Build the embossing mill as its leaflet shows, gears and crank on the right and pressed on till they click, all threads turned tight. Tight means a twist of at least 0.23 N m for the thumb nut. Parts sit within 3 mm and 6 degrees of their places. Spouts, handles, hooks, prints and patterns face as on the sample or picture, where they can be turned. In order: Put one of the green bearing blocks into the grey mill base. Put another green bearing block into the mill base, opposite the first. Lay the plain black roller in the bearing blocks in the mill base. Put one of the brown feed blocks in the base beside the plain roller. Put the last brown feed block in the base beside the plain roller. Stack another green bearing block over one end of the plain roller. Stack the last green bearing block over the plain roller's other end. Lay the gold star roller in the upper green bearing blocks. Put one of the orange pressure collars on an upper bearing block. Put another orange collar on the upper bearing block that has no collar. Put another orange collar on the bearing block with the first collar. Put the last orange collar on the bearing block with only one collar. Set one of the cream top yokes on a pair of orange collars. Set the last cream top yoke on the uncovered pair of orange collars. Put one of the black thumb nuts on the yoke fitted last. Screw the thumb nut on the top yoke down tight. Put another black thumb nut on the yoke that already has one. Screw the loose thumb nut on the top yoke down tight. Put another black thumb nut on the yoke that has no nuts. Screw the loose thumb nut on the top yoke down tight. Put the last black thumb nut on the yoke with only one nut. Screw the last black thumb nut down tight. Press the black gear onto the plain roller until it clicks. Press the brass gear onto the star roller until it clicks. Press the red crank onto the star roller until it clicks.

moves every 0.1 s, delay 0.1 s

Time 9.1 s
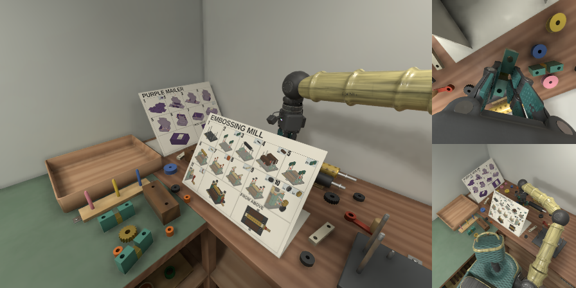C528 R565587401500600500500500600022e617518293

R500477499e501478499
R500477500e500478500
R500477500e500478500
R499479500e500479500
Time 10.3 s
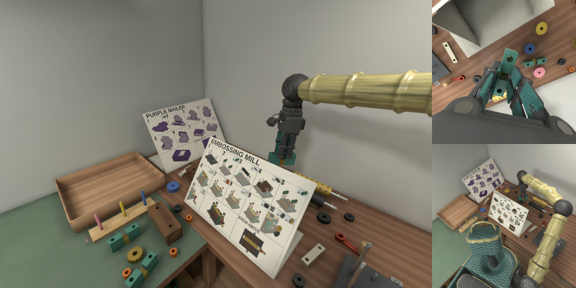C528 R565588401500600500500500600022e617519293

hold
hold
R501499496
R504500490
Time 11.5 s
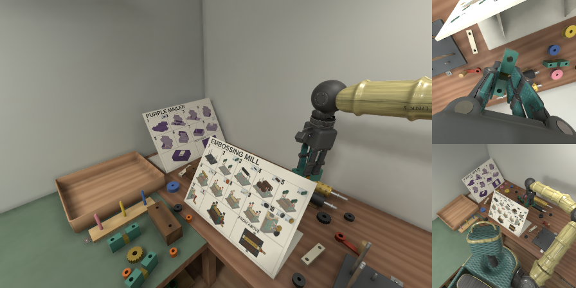C528 R579589374501600501484499599022e638515270

R525499452499489500500
R525498452499489499500e525501454
R525498452499490499500
R525498452499490500500
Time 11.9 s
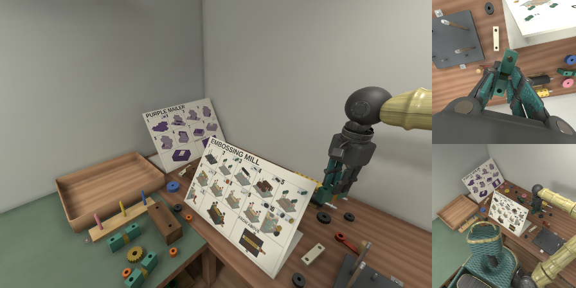C528 R590589353501600501469499595022e651516250

R525498452499490500500
R525499452499490500500
R525499452499490500500
R525499452499489500500
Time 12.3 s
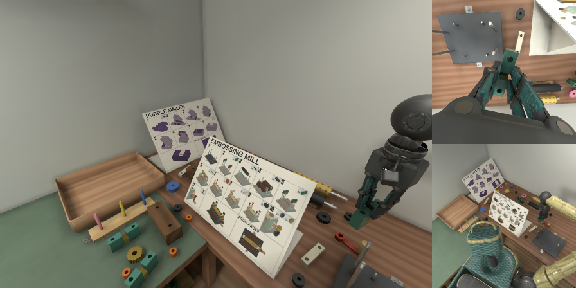C528 R602589329501600502453499589022e663522223

R525499452499489500500
R525500452499490500500
R525501452499490500500
R525501452499490500500
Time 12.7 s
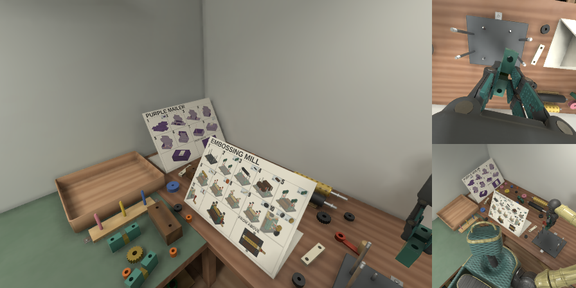C528 R611589311500600502442499581022e668528205

R524501454498491500500
R523502458498492500500
R518503466499495500500
R513504474499497500500
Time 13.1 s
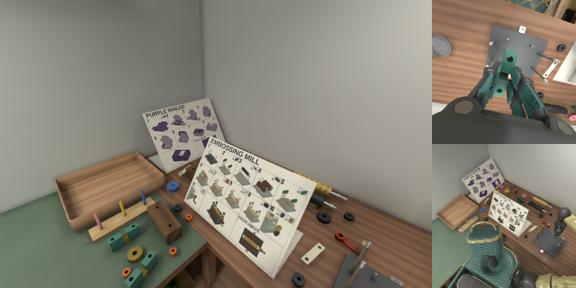C528 R622590290500600501431499572022e672542178

R509503484
R505502492
R501501497
hold
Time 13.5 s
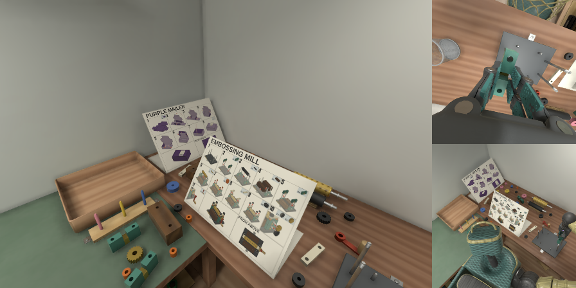C528 R626592284500600500430499571022e672545173

hold
hold
hold
R500499500
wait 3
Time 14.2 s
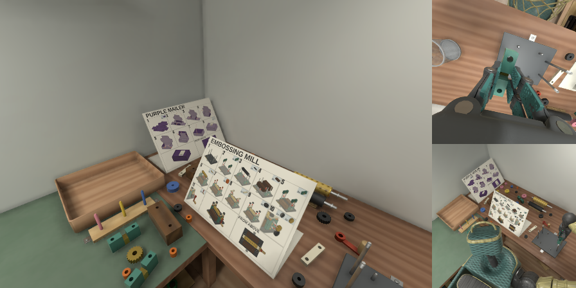C528 R626592283500600500430500571022e672546173

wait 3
R498499501
hold
R499499500
hold
hold
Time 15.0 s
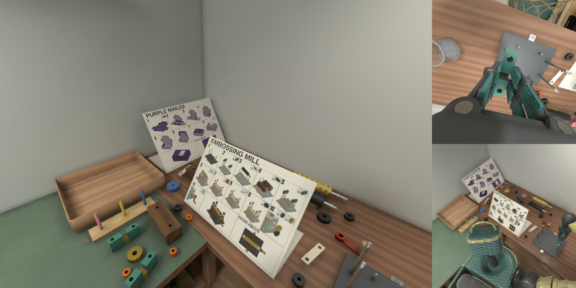C528 R626592284500600500430500571022e672545173

hold
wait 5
R500499501
R502500502500499500500
R502501502
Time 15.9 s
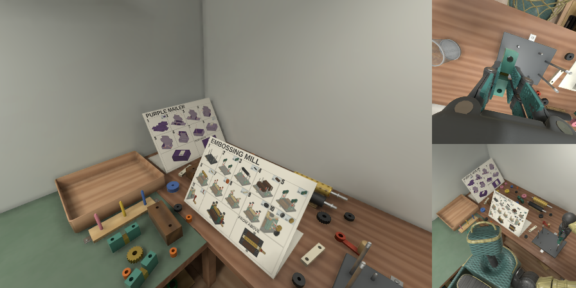C528 R626592284500600500429500571022e672545173

R500503501
R499504500
R499505500
R499505500
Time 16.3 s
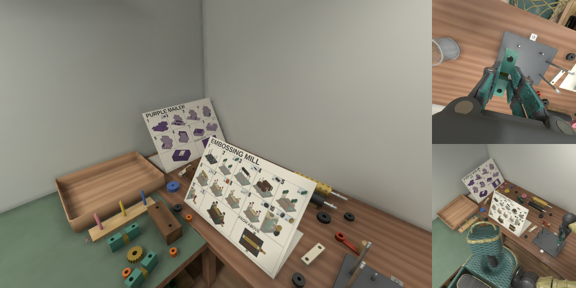C528 R627594284500600500429500570022e672546173

R500505500
R500505500
R499505500
R499505500
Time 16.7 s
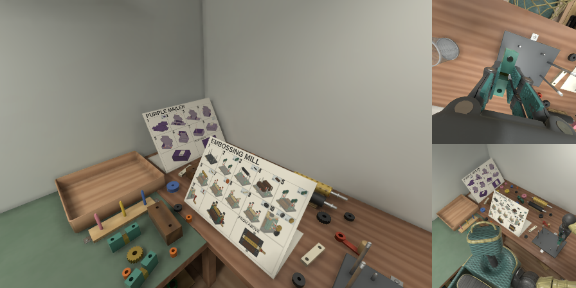C528 R627596284500600500429500570022e672547173

R500504501
R501504500500500502500
R502505500500500503500
R503505500500500503500
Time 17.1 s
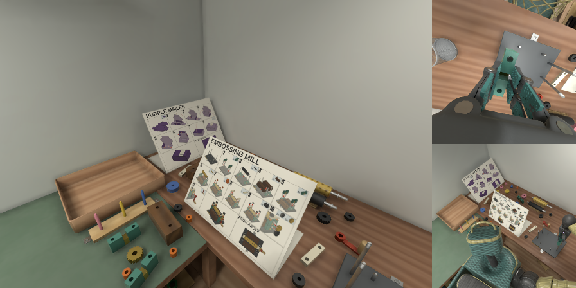C528 R627598284498600500429498570022e672548173

R503504501500500502500
R502504501
R501505501
R500505501501500498500
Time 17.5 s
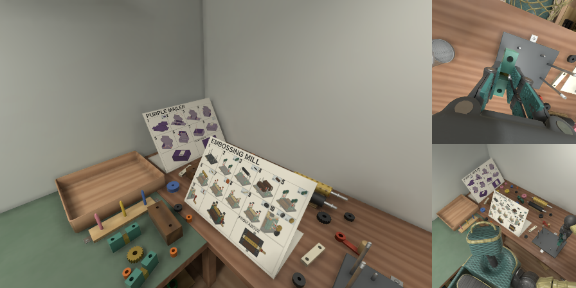C528 R628600284494600499429496570022e673550172

R499504501501500497500
R499502502500500496500
hold
hold
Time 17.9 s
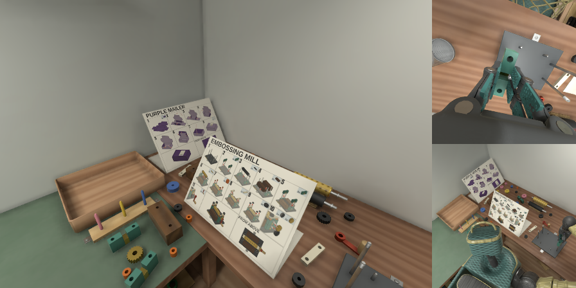C528 R627602284498600499429499570022e673549173

R500499501
hold
R500503501
R499508501501500499500
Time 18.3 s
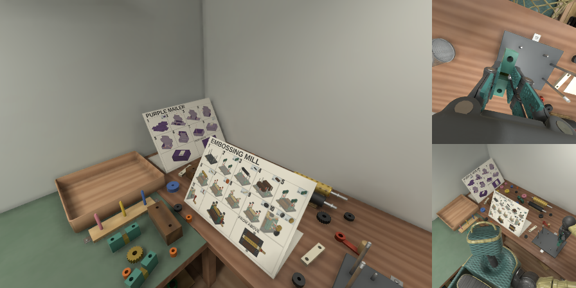C528 R627602284498600499429499570022e673549173

R499516501501500498500
R499524501
R500528501500500499500e503511504
R500529501
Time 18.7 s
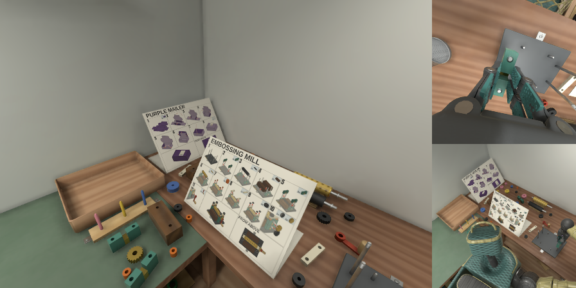C528 R627612284500600500429500570022e674552174

R500529501
R500529501
R500527501
R500526501
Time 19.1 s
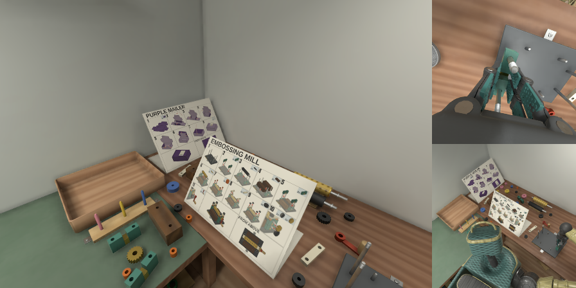C528 R626624284500600500429500570022e675555175

R500520501
R500514501
R500506501
R500501501
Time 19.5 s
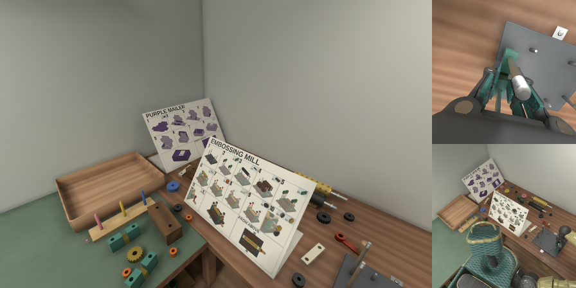C528 R626632284500600500429500570022e675558176

hold
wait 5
R500500500500500500512
hold
hold
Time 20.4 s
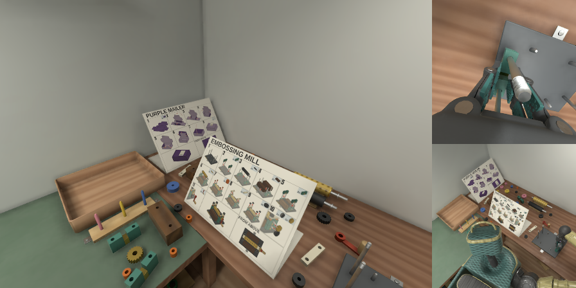C528 R627632284500600500429500570026e675558176

hold
R499499500
R499495501
R500490501
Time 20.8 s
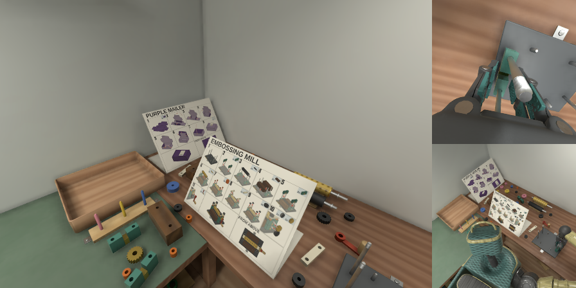C528 R627631284500600500429500570034e675558175

R500479500
R500467500
R499458500
R499455501
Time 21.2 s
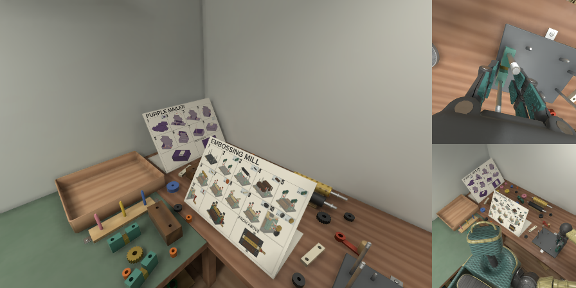C528 R627618284500600500429500570034e674554174

R498459503
R496467506500500500510
R493473514500502500500
R489478524499505500500
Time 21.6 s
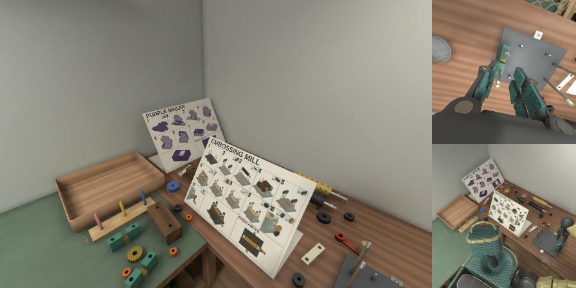C528 R626604286500600500429500571039e673549175

R484481536499509500500e498472542
R480482545500513501500e496471550
R478486548500516501500e493471554
R477490549500518501500
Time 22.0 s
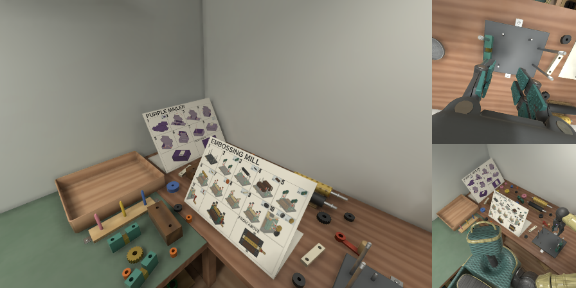C528 R619596302499600499441500581044e672537191

R477495551500519501500
R477500551500519501500
R478506551500519501500
R478510550500519500500
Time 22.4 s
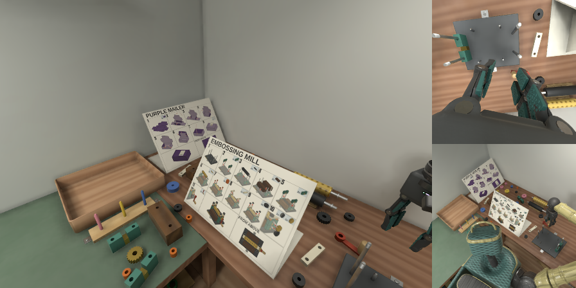C528 R609595323498600499466501594044e667526215

R478514550500519500500
R478517549500519500500
R479518549500519500500
R479518549501519500500
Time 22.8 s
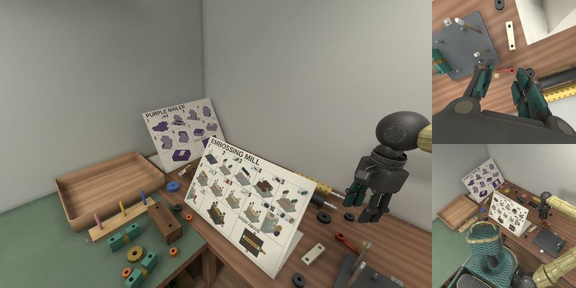C528 R599602347497600498497502600044e656520245

R478518549501519500500
R478517549501520500500
R479516549500520500500
R479515549500519499500
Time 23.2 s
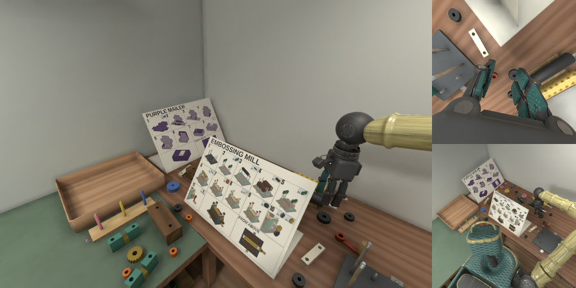C528 R591608366497600498522502598044e648520261

R479515549501519499500
R478514550501519499500
R479513550501519499500
R479513550501519499500
